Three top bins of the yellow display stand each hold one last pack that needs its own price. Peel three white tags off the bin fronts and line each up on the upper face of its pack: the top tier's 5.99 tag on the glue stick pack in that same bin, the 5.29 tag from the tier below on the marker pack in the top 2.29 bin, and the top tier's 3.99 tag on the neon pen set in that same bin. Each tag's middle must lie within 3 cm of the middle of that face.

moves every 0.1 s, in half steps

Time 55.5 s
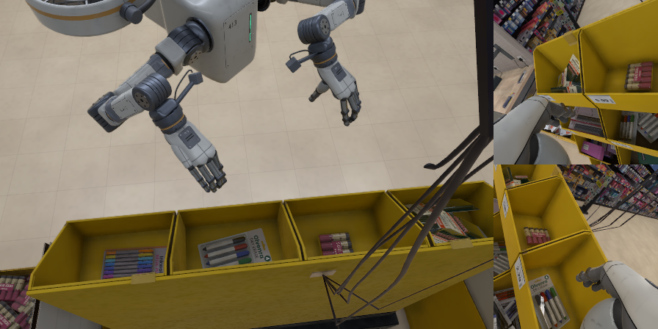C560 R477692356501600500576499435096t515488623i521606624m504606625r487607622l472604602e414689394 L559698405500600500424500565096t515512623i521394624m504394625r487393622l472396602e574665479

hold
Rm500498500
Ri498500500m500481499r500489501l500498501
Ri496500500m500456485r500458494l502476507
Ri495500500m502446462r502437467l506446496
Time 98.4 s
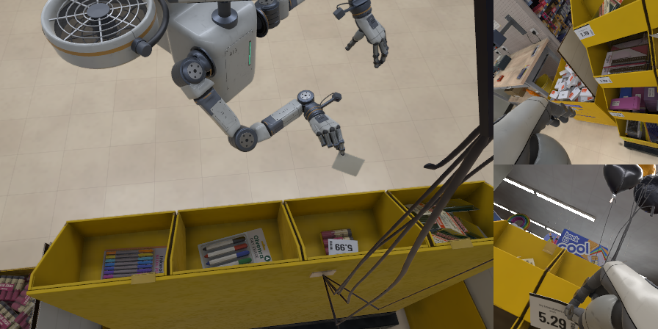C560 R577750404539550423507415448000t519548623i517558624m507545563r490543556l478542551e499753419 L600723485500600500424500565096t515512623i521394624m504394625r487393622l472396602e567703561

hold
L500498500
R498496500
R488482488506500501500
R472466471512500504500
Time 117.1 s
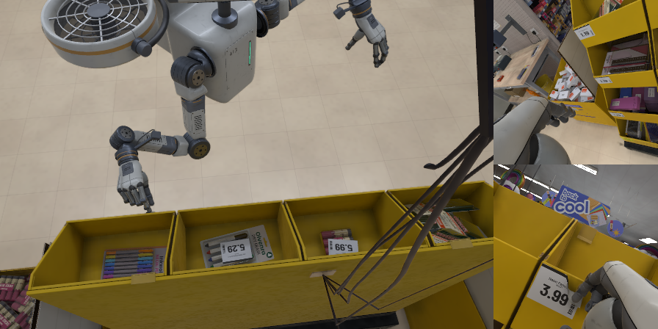C560 R432749356537571440509433426020t515522624i515571625m507543574r490540566l478539560e458770423 L600723485500600500424500565096t515512623i521394624m504394625r487393622l472396602e567703561

R501498496496500499500t500505500i499499501
R499500494482500499500i500496500
R501500492470500497500t500505500i500494500
R501498492464500494500t500504500i501494500
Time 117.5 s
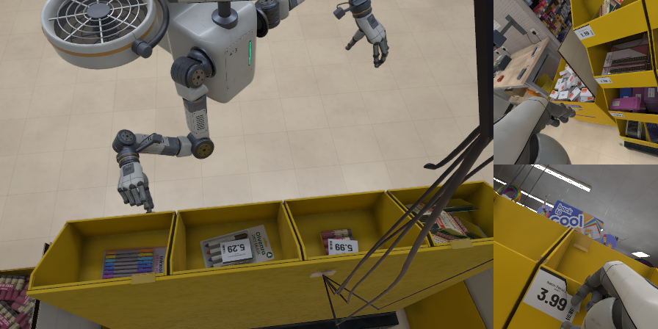C560 R432748354538561430508422437011t515528624i515564625m507543574r490540566l478539560e461770424 L600723485500600500424500565096t515512623i521394624m504394625r487393622l472396602e567703561

R501496492462500494500t500504500i501495500
R502498490462500496500t500504500i501496500
R504500490462500496500t500504500i500499501
R501502492460500496500t499504500i499501500
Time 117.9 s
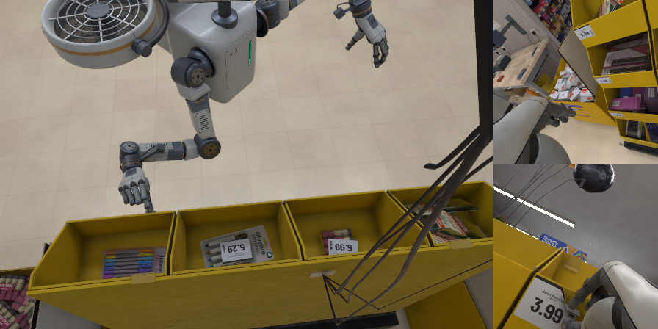C560 R432747352539536416505407463004t515532624i516559626m507543574r490540566l478539560e468769423 L600723485500600500424500565096t515512623i521394624m504394625r487393622l472396602e567703561

R499500492464498496500t499504500e513490480
R501498492470498497500t500504500
R501498492476500498500t500505500i500501500
R501498496t500505500
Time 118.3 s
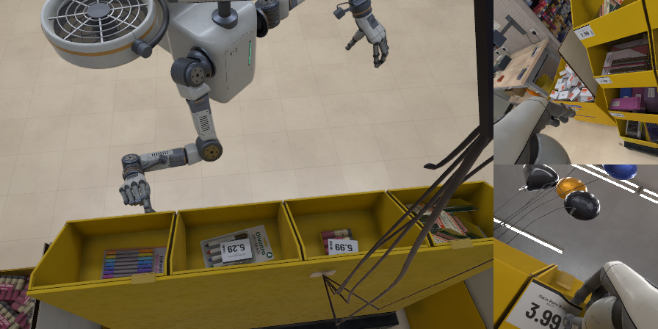C560 R432746350540517410503402483000t515538624i516560625m507543574r490540566l478539560e470767419 L600723485500600500424500565096t515512623i521394624m504394625r487393622l472396602e567702561

R500496498t500504500
Rt500504500
R500498498t501504498i501496499m500500499l501500499
Rt501512495i502487496m500500497r500501498l501500497
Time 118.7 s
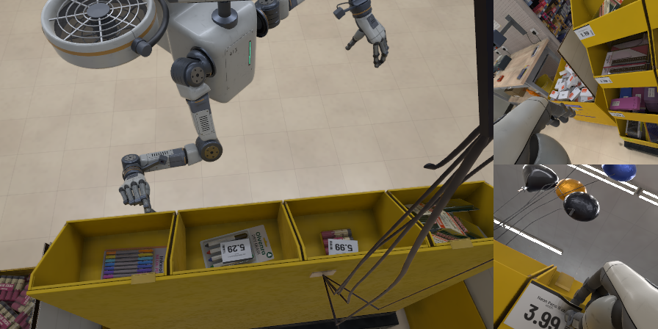C560 R432745350540517410503402483000t515543624i516558625m507543574r490540566l479539560e470767419 L600723485500600500424500565096t515512623i521394624m504394625r487393622l472396602e567702561

Rt502520491i503479492r500500497
R500500498t502516493i503484494m500500497r500500497l501500497
Rt502516493m500500497r500500497l501500497
Rt502517493m500500497r500500497
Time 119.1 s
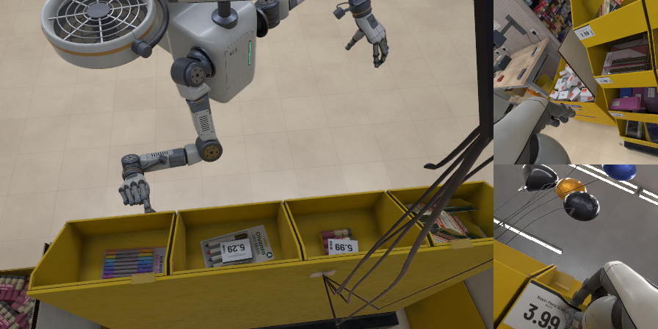C560 R432745350540517410503402482000t516544623i518555624m507543570r490540562l479539556e470767419 L600723485500600500424500565096t515512623i521394624m504394625r487393622l472396602e567702561

Rt501519491i502483492m500500497r500500497l500500498
R502498500t501522490i502480490m500500497r500500497l500500498
R502496502t502522489i503479489m500500497l500500498
R501492504i504479490m500500497r500501498l500501498
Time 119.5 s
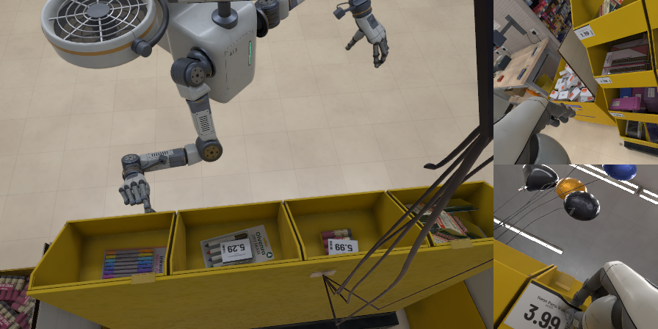C560 R432745350540517410503402482000t516544623i517554624m507543566r490540558l479539553e470767419 L600723485500600500424500565096t515512623i521394624m504394625r487393622l472396602e567702561

R503490507m500500497
R502490511i504480490m500501498r500501498l500501499
R502490512
R502490514
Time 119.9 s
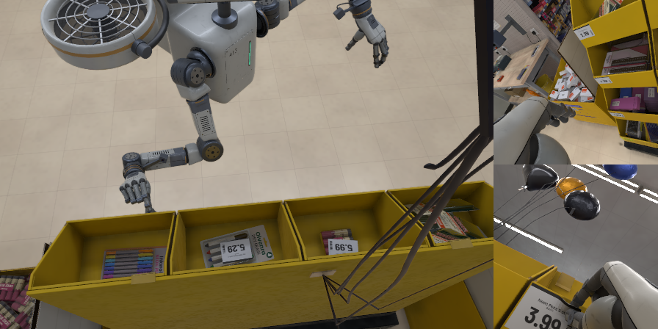C560 R433745351540518410503402481000t515543623i516554624m507544563r490541557l478540552e470767420 L600723484500600500424500565096t515512623i521394624m504394625r487393622l472396602e567702561

R501488516t503524488m500501499r499502499l500501499
R501488518
R501486518
R499486518
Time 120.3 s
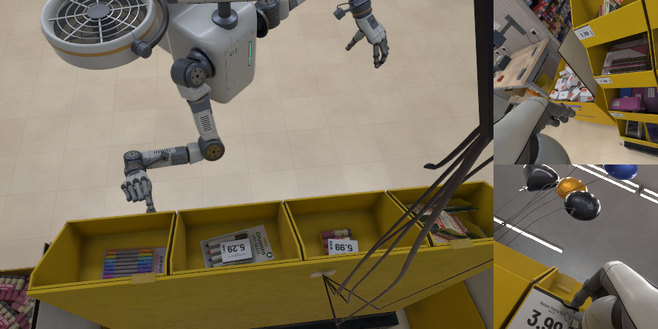C560 R434744352540518410503402481000t516543624i516554624m507545563r490543556l478541551e471767421 L600723484500600500424500565096t515512623i521394624m504394625r487393622l472396602e567702561

R497486520500500500500
R496480524506500501500
R493474529514500502500
R490466535522500503500
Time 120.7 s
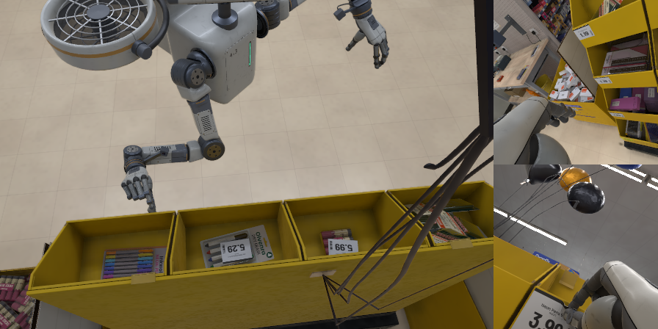C560 R434743354540528413504404472000t518544623i516554624m507545563r490543556l478541551e471768422 L600723484500600500424500565096t515512623i521394624m504394625r487393622l472396602e567702561

R489454543530500503500
R485442552532500503500t500523489i504478489
R491452543536500506500
R497476516526500502500
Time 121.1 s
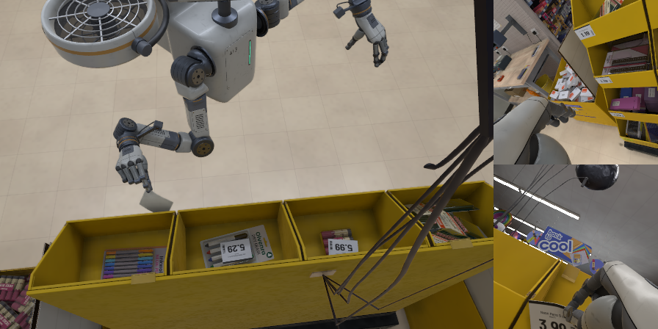C560 R432734363539549422507414450000t520545623i517555624m507545563r490543556l478541551e462770425 L600723485500600500424500565096t515512623i521394624m504394625r487393622l472396602e567702561

hold
R500498502
R500498502500500500500
R500500498
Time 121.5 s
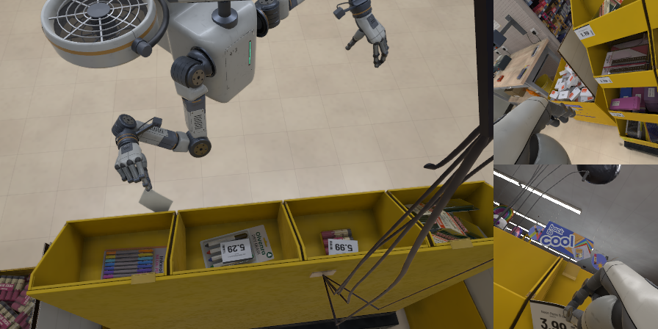C560 R432734363539551423507415448000t520546623i517555625m507545563r490543556l478541551e459770425 L600723485500600500424500565096t515512623i521394624m504394625r487393622l472396602e567702561

hold
R486486498504498501500e470496483
R466464497510494500500e428488472
R455444493518492501500e381478485
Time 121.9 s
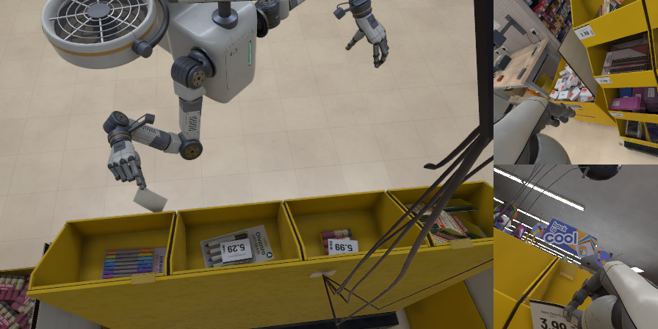C560 R427729362541555427509418443000t520546623i517555625m507545563r490543556l478541551e452769422 L600723485500600500424500565096t515512623i521394624m504394625r487393622l472396602e567703561

R452426484524492504500e358458487
R462422461527496506500t497521490
R468430434531498507500
R475458419535500510500
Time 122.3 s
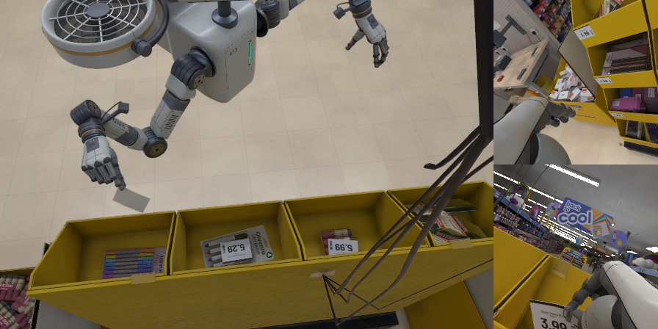C560 R420714353541572443515434427000t520546623i517555625m507545563r490543556l478541551e424756416 L600723485500600500424500565096t515512623i521394624m504394625r487393622l472396602e567702561

R479488416534502514500
R483516426532504513500
R484536439532504513500
R482552447534502516500
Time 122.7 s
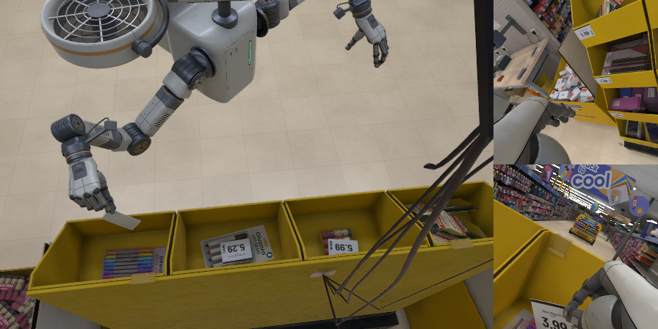C560 R416719338532588464520457412000t520546623i517555625m507545563r490543556l478541551e413742409 L600723485500600500424500565096t515512623i521394624m504394625r487393622l472396602e567702561

R483560455534502516500
R484562463532502513500
R485558469528502513500
R488550474524502512500
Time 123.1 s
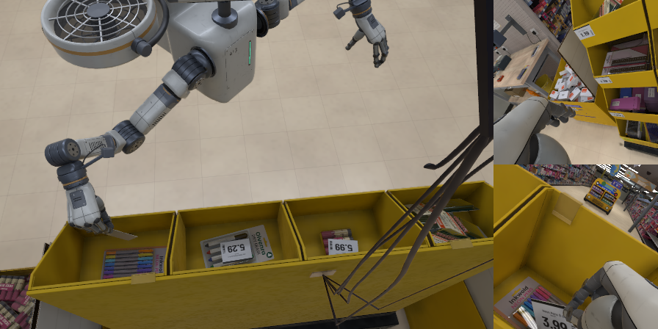C560 R412732331522597486522481404000t520546623i517555625m507545563r490543556l478541551e411736407 L600723485500600500424500565096t515512623i521394624m504394625r487393622l472396602e567702561

R491542480521500509500
R494536487511500506500
R497534491
R500536490500500500500
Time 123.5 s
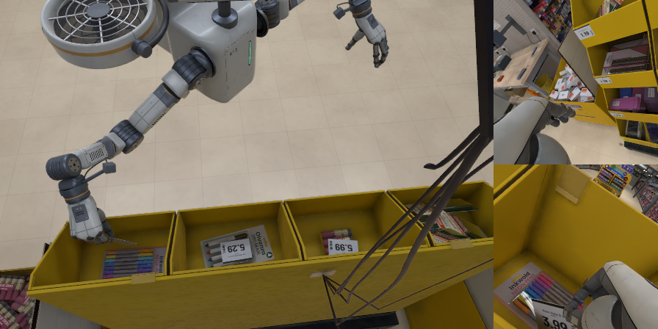C560 R411740329519598494523490403000t520546623i517555625m507545563r490543556l478541551e410734406 L600723485500600500424500565096t515512623i521394624m504394625r487393622l472396602e567702561

R501532484
R502534474
R504538464
R505542456i503476488
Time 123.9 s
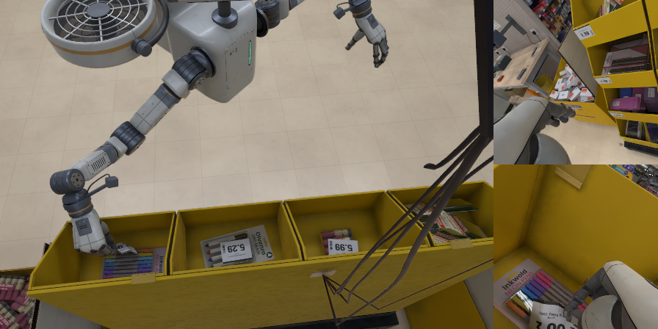C560 R411749322519598494523490403000t520546623i517555625m507545563r490543556l478541551e412734405 L600723485500600500424500565096t515512623i521394624m504394625r487393622l472396602e567702561

R505538454
R505538456
R503536456
R501526468
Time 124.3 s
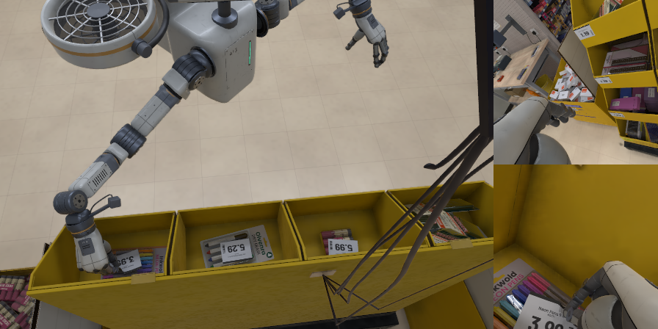C560 R412757313519598494523490403000t520546623i518555625m507545563r490543556l478541551e414731400 L600723485500600500424500565096t515512623i521394624m504394625r487393622l472396602e567702561

R501512484
hold
hold
hold
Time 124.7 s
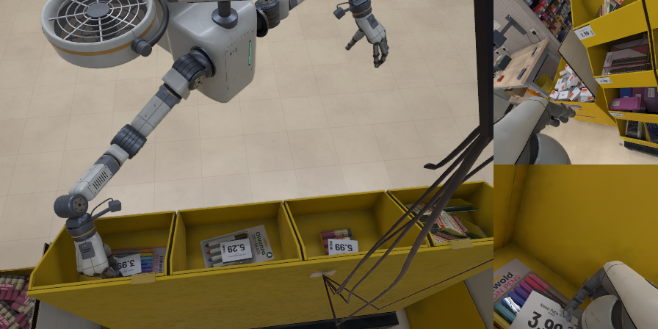C560 R412757311519598494523490403000t520546623i518555625m507545563r490543556l478541551e415730398 L600723485500600500424500565096t515512623i521394624m504394625r487393622l472396602e567702561

R509502497
R515502496
R519500497
R517500497
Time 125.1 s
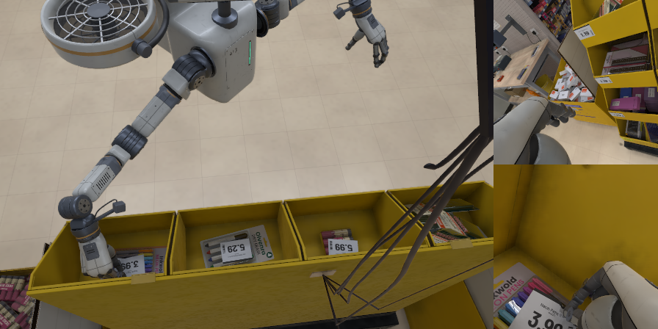C560 R415757311519598494523490403000t520546623i518555625m507545563r490543556l478541551e415731398 L600723485500600500424500565096t515512623i521394624m504394625r487393622l472396602e567702561

R509500497
hold
hold
R502500500500498500500
